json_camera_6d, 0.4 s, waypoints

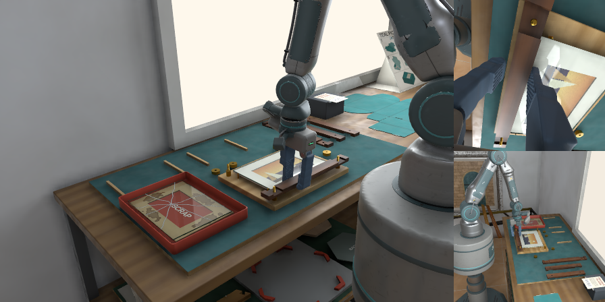R 164 71 1050, 1 88 47, -62 -36 70, 38. Base. Camera 557, -6 -91 -40
{"arm": {"position": [0.164, 0.071, 1.050], "rotation": [-0.783, 0.297, -0.547, -0.622, -0.360, 0.695], "gripper": 0.038}, "base": [0.000, 0.000, 0.000]}

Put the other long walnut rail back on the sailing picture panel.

{"arm": {"position": [0.165, 0.029, 1.049], "rotation": [-0.738, 0.314, -0.597, -0.675, -0.344, 0.653], "gripper": 0.043}, "base": [0.000, 0.000, 0.000]}
